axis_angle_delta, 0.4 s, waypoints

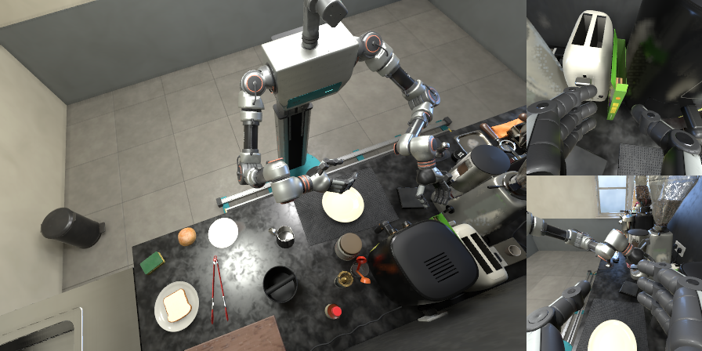R 565 -95 1347, -5 97 -22, 100 7 6, 58, tips 0 -39 145, 23 37 146, 0 37 146, -23 37 146. L 734 246 1127, 79 -6 -61, -2 -100 7, 42, tips 0 31 145, 23 -30 147, 0 -29 147, -23 -30 146. Base. Camera 903 -435 2172, -46 8 -88, 34 94 -9

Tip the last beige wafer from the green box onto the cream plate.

right position: 0.1 0.0 -0.1; gripper: 5.8; thumb: 0.0 0.0 0.0; index: 0.0 -0.1 0.0; middle: 0.0 -0.1 0.0; ring: 0.0 -0.1 0.0
left position: -0.9 -1.2 -8.3; rotation: 0.22 -0.97 0.09 14.9; gripper: 4.6; thumb: 0.0 0.2 0.0; index: 0.0 -0.1 0.0; middle: 0.0 -0.1 0.0; ring: 0.0 -0.1 0.0
base: 0.0 0.0 0.0
